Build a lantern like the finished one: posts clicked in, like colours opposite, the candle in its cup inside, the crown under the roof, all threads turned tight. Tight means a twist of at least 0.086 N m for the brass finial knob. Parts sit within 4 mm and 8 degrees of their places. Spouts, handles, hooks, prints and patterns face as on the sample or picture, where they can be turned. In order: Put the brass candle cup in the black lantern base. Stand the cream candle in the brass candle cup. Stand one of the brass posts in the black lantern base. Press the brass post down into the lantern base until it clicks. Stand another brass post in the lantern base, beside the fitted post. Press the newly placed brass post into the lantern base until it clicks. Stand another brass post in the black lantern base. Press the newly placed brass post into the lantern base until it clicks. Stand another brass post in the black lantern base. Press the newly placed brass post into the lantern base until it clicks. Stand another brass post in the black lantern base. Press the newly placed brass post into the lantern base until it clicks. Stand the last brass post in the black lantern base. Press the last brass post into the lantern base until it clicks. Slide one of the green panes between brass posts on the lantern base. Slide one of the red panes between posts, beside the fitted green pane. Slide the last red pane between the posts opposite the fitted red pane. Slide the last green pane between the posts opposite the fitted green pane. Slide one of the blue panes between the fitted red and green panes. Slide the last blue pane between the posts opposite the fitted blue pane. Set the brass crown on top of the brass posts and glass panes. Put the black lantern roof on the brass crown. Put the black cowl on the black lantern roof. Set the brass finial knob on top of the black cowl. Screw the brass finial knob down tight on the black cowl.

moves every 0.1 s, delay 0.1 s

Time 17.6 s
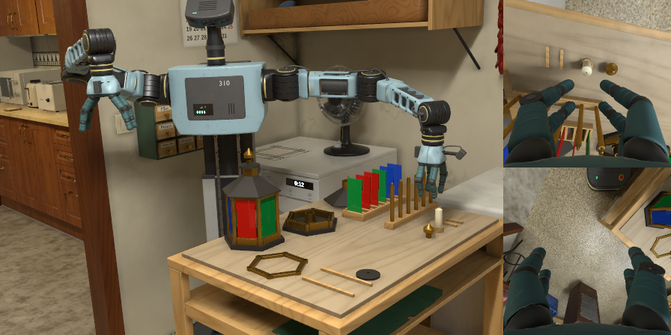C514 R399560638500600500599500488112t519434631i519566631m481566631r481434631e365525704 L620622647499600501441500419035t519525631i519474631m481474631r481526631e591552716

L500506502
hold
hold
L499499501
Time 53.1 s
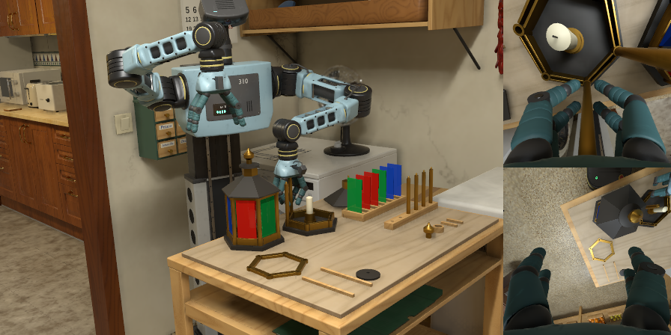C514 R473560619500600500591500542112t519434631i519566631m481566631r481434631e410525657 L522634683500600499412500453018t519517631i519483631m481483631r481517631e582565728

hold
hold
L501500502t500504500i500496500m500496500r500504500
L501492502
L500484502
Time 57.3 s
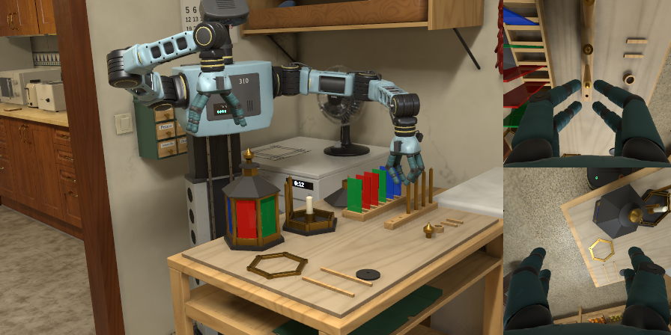C514 R474560619500600500591500542112t519434631i519566631m481566631r481434631e410525658 L607619668500600500570500428013t519515631i519486631m481486631r481514631e593556744

L499502501t500496500i500506500m500505500r500495500
L499500501t500496500i500503500m500505500
Lt500501500i500500499m500505500r500495500
Li500500499m500505500r500495500
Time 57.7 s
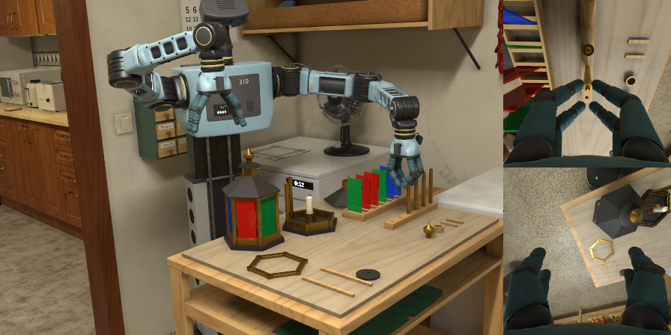C514 R474560619500600500591500542112t519434631i519566631m481566631r481434631e410525658 L607619668500600500570500428008t519513631i519488632m481491631r481510631e593556744

Lm500504500r500495500
Lt500499499i500502499m500501499r500499499
Lt500495498i500508497m500506497r500494497
Lt500493498i500510496m500509495r500492496
Lt500495499i500508497m500507497r500494497
hold
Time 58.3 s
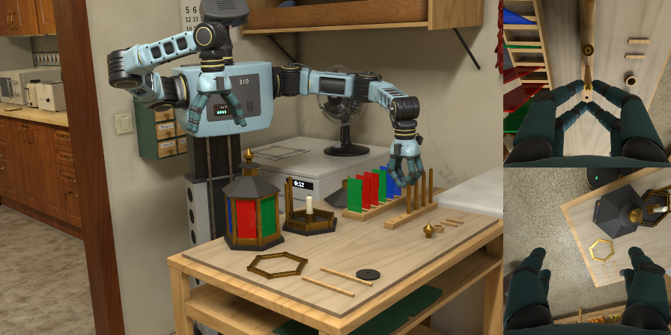C514 R474560619500600500591500542112t519434631i519566631m481566631r481434631e410525658 L607620668500600500570500428007t519513631i519489631m481494630r481507630e593557744

hold
L499498501i500508497r500494497
L499492501t500495498m500507497
L499483501r500493497
L496465500500499500500i500509497m500508497
L490452499500497500500m500508496
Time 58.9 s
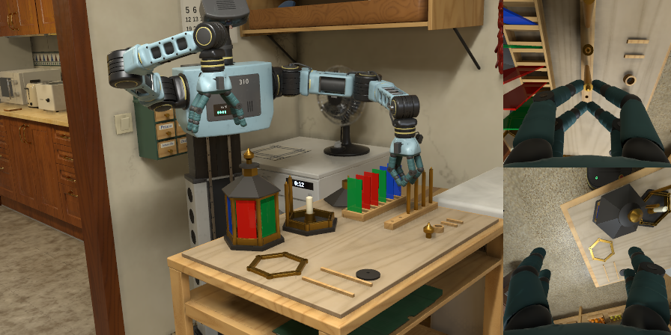C514 R474560619500600500591500542112t519434631i519566631m481566631r481434631e410525658 L607617668500600500570500429007t519512631i519489631m481494630r481507630e594555744

L472452494500489500500t500494498i500510496r500492496
L452462489500482500500i500511495m500510495r500490495
L435479484500475500500t500492497i500513494m500511494r500489495
L427493482500472500500t500491496i500514493m500513493r500488494
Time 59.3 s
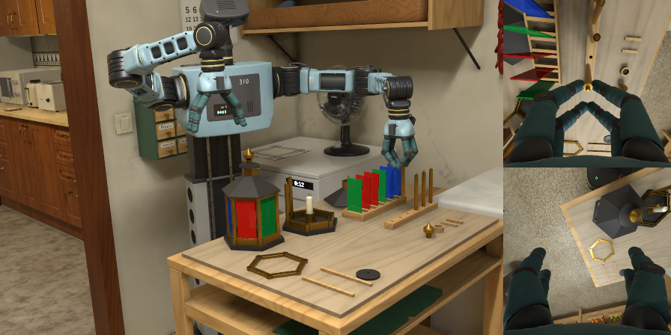C514 R474560619500600500591500542112t519434631i519566631m481566631r481434631e410525658 L597602666501600499579499439006t519512631i519490631m481495630r481506630e593551742

L424502481501470500500t500490496i500515493m500514493r500486493
L423505481500470501500
L422506482500470501500
L422506482499470501500e473502464
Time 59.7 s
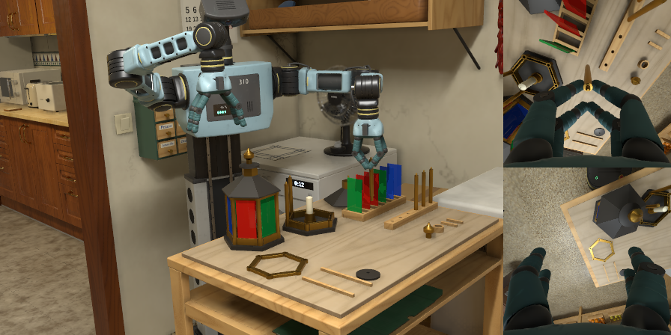C514 R474560619500600500591500542112t519434631i519566631m481566631r481434631e410525658 L576602659501600500593499464006t519512630i519490631m481495630r481506630e589551734

L422506482500470501500e468500462
L424506482500470501500
L429508483500472501500
L438510485499475500500
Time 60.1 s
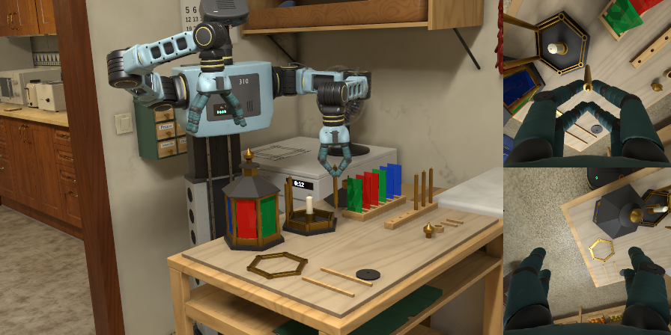C514 R474560619500600500591500542112t519434631i519566631m481566631r481434631e410525658 L550604652501600501600499498006t519512630i519490631m481495630r481506630e580552722

L456515490499483500500
L475516495499490500500
L491513499
L498507501
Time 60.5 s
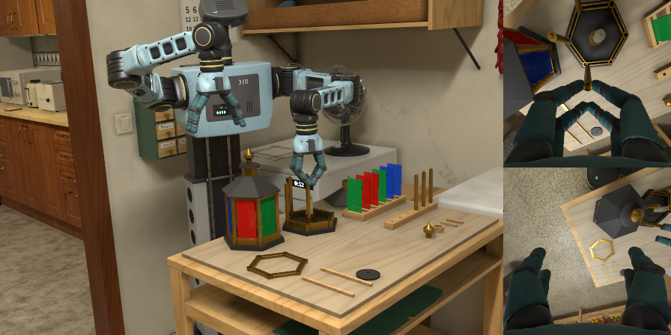C514 R473560619500600500591500542112t519434631i519566631m481566631r481434631e410525658 L533609647501600501598499521006t519512630i519490631m481495630r481506630e570554714

hold
hold
hold
hold
hold
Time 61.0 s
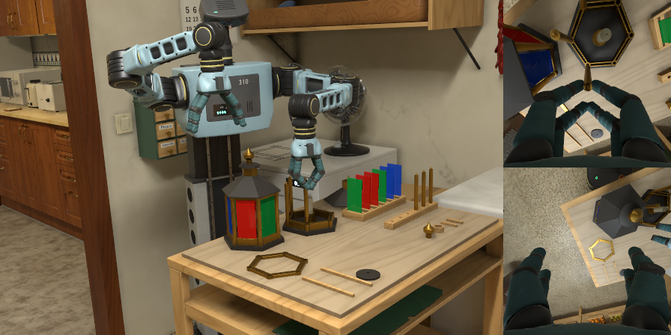C514 R473560619500600500591500542112t519434631i519566631m481566631r481434631e410525658 L532611647501600500598499522006t519512630i519490631m481495630r481506630e570555714

L502499502
hold
L502499502
hold
hold
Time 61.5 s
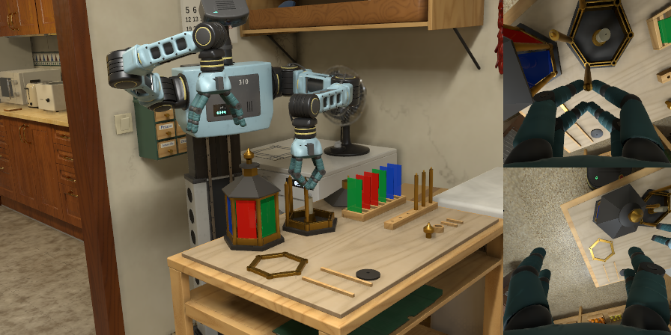C514 R473560619500600500591500542112t519434631i519566631m481566631r481434631e410525658 L533611647501600500598499522006t519512630i519490631m481495630r481506630e570555714

hold
L500500502
L499501502
L498502502
L498503501
L499504501
L500505501
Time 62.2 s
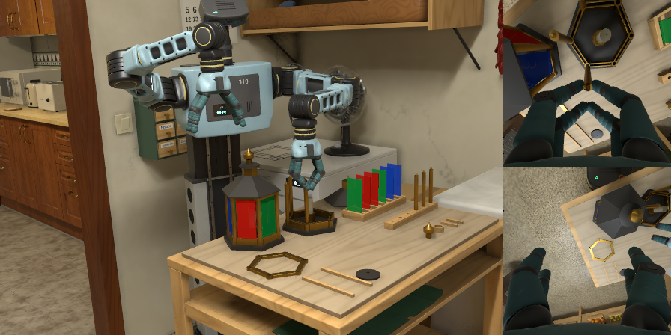C514 R473560619500600500591500542112t519434631i519566631m481566631r481434631e410525658 L532611647501600500598499522006t519512630i519490631m481495630r481506630e570555714

L501506502
L501506502
L501506502
L501506501
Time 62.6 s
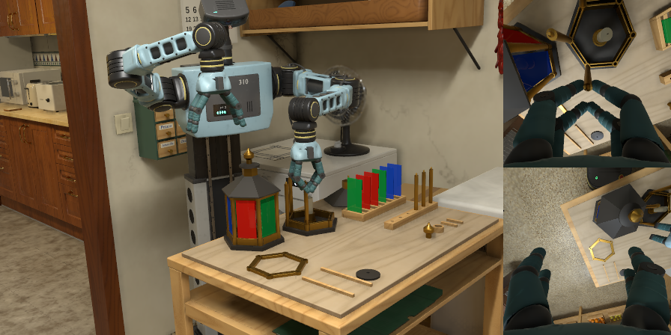C514 R473560619500600500591500542112t519434631i519566631m481566631r481434631e410525658 L533614647501600500598499522006t519512630i519490631m481495630r481506630e570556714

L501505501
L500503501
hold
hold
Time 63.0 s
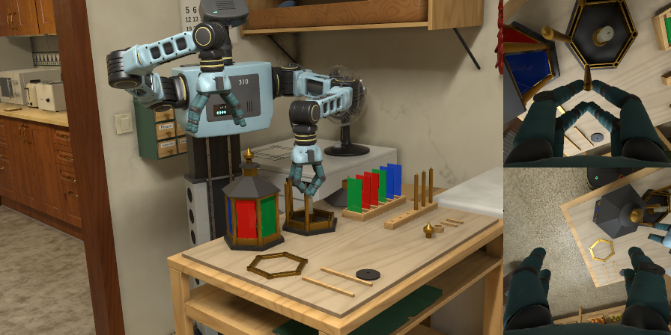C514 R473560619500600500591500542112t519434631i519566631m481566631r481434631e410525658 L533616647501600500598499522006t519512630i519490631m481495630r481506630e570557714

hold
Lt500495498i500508497m500507497r500493497
L500500502t500501500i500501500m500501500r500501500
Lt500502500i500498500m500498500r500502500
Lt500504500i500496500m500496500r500504500
Lt500504500i500495500m500495500r500504500
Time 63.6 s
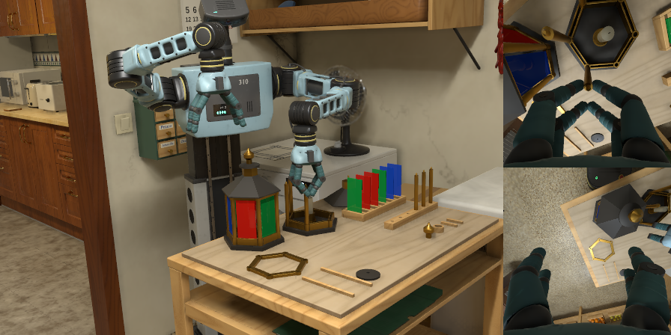C514 R473560619500600500591500542112t519434631i519566631m481566631r481434631e410525658 L532616647501600500598499522010t519514631i519488631m481494631r481509630e570557714

Lt500503500m500494500r500506500
Lt500500501m500492500r500506500
Li500498500
L501501501t500500501r500503501
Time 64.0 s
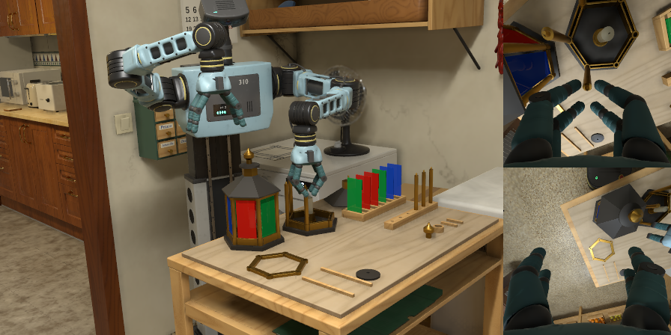C514 R473560619500600500591500542112t519434631i519566631m481566631r481434631e410525658 L533616647501600500598499522017t519517631i519484631m481486631r481515630e570557714

L501503501m500497501
L500507501t500501500
L500512502r500501500
L500516503
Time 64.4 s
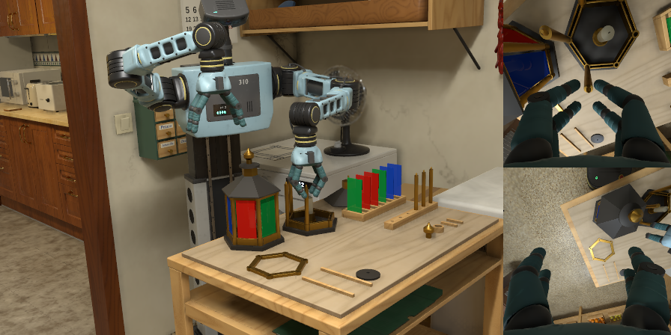C514 R473560619500600500591500542112t519434631i519566631m481566631r481434631e410525658 L533617647501600500598499522018t519517632i519483631m481483631r481517631e570557714

L500519505
L499524508
L499530511499500501500
L499531511
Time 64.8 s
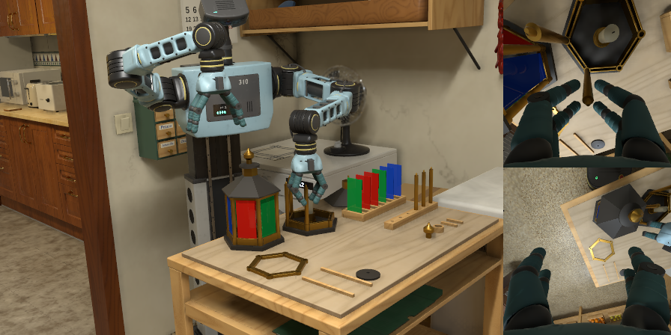C514 R473560619500600500591500542112t519434631i519566631m481566631r481434631e410525658 L532624648501600500598499522018t519518631i519483631m481483631r481517631e570561715

L500526508
L499519505
L500515502
L499512501
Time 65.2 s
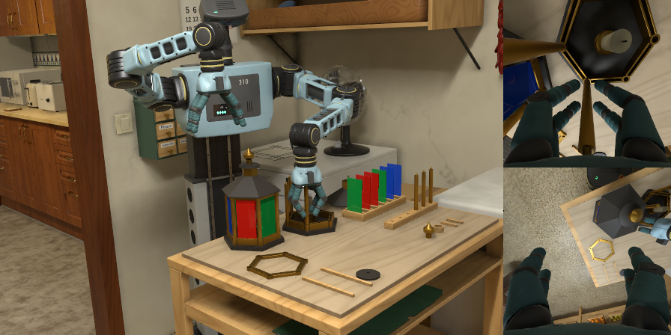C514 R473560619500600500591500542112t519434631i519566631m481566631r481434631e410525658 L532632650500600500598500522018t519518631i519483631m481483631r481517631e571564716

L500512501
L500513501
L502513501
hold
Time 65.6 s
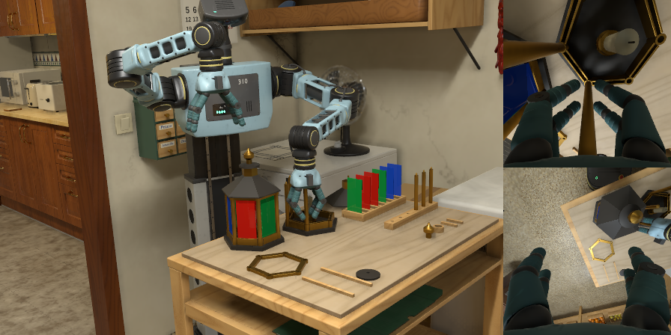C514 R473560619500600500591500542112t519434631i519566631m481566631r481434631e410525658 L532634650500600499598500522018t519518631i519483631m481483631r481517631e570565716

hold
hold
hold
L501502502t500504500i500496500m500496500r500504500
L501492502
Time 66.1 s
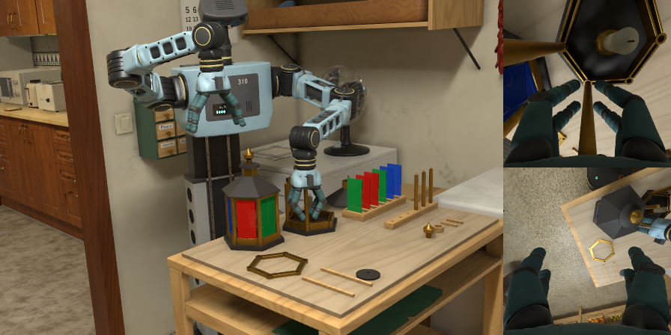C514 R473560619500600500591500542112t519434631i519566631m481566631r481434631e411525657 L532634650500600499598500522020t519518632i519482631m481482632r481518631e570565716

L501484501
L500474501500500500500
L499458502
L501443503
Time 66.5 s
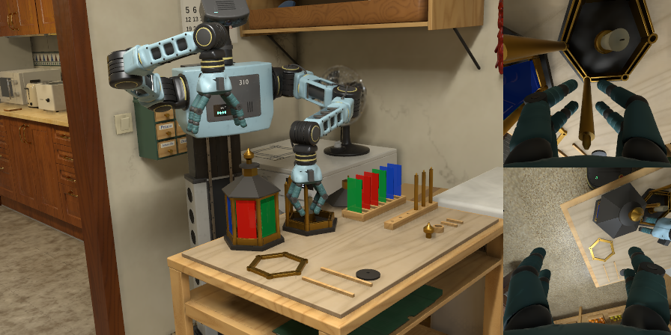C514 R474560618500600500591500542112t519434631i519566631m481566631r481434631e410525658 L532627650500600500598500522026t519521632i519479631m481479632r481521631e571562716

L510433505500503500500
L523433508500507500500
L543449513500515500500
L561470519501521500500
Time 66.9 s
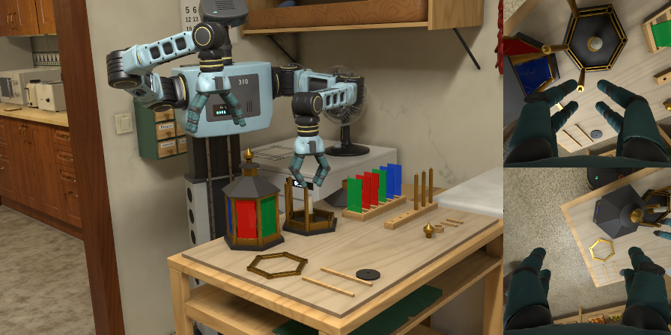C514 R473560619500600500591500542112t519434631i519566631m481566631r481434631e410525658 L536608651500600499598500517026t519522632i519479631m481479632r481521631e575555717

L574489523501526500500
L579498524501528500500
L581503525500528500500
L580504525500528499500
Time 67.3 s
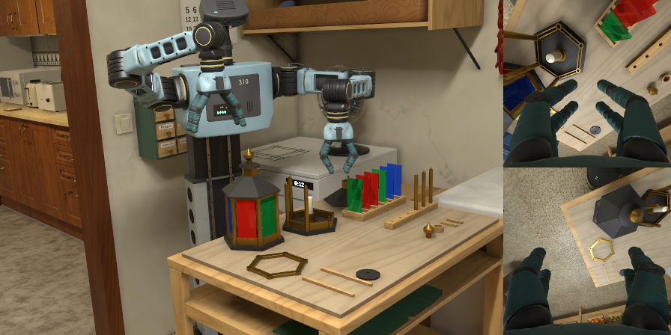C514 R474560619500600500591500542112t519434631i519566631m481566631r481434631e410525658 L563603660499600499599501484026t519522632i519479631m481479632r481521631e588552733

L580504525500528499500
L579504525500528499500
L580504524500528499500
L579505524500528499500
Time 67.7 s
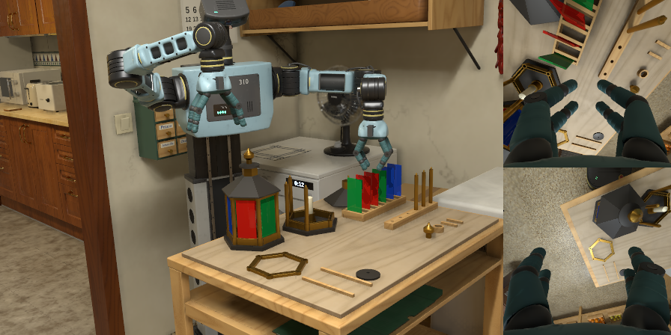C514 R474560619500600500591500542112t519434631i519566631m481566631r481434631e410525658 L589605668499600499589501454026t519522632i519479631m481479632r481521631e594553746

L575506523500527499500
L566509521500524499500e504499511
L547513515500517499500
L527516509
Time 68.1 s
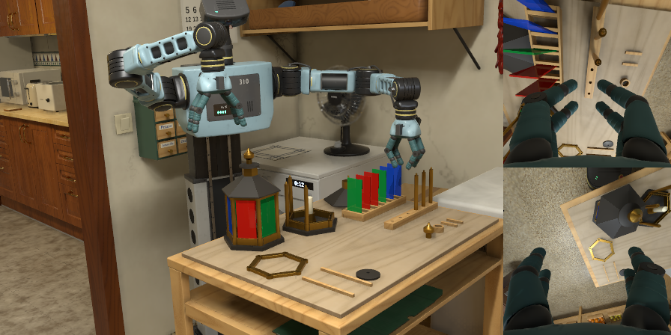C514 R474560619500600500591500542112t519434631i519566631m481566631r481434631e410525658 L610607675498600500574501433026t519522632i519479631m481479632r481521631e596553751

L510514504500504498500
hold
hold
hold
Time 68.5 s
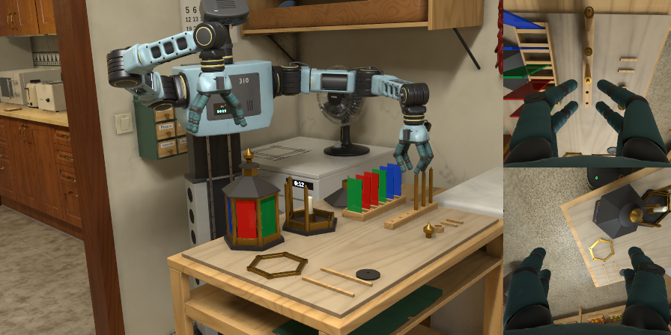C514 R474560619500600500591500542112t519434631i519566631m481566631r481434631e410524657 L615611677500600500570500428026t519522632i519479631m481479632r481521631e596553752

L499499501500500500500
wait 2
L498509499t500494500i500505500m500506500r500495500
L498518498
L498523499t500494500i500505500m500506500r500495500
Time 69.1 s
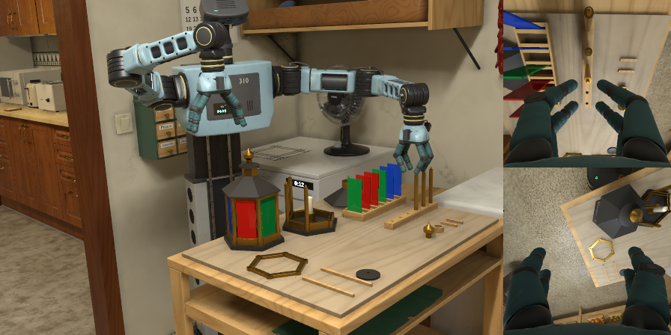C514 R474560619500600500591500542112t519434631i519566631m481566631r481434631e410524657 L615612677500600500570500428024t519520632i519480631m481480632r481520631e596554751

L498520500t500494500i500505500m500506500r500495500
L499513501t500494500i500505500m500506500r500495500
L499507501t500494500i500505500m500506500r500495500
Lt500498500i500501500m500506500r500495500
